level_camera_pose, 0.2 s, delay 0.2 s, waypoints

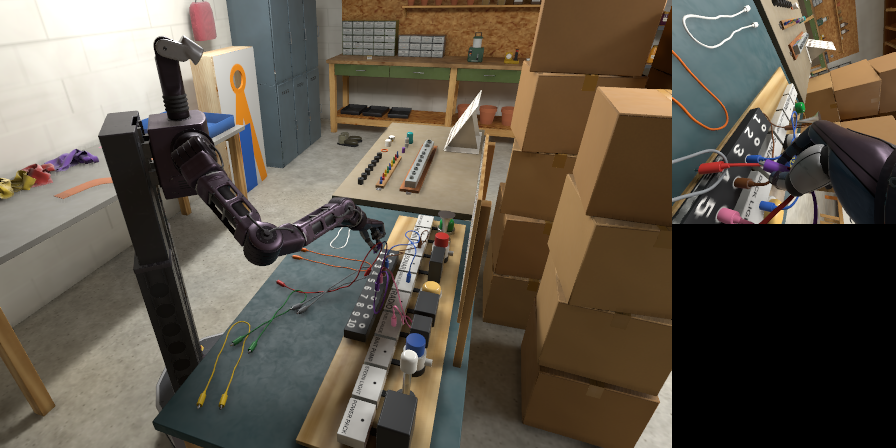R 115 703 1073, 39 89 -24, 53 0 85, 2, tips 13 29 105, 13 50 105, 5 38 52, -9 35 47, -18 35 43. Base. Camera 838, -1 50 87, 100 2 0
R529676518539589476553500585002t500500500i500500500m500500500r500500500l500500500 B500500500

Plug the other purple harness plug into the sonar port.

R549675525556572458561500579000t502518493i503483493l501499501
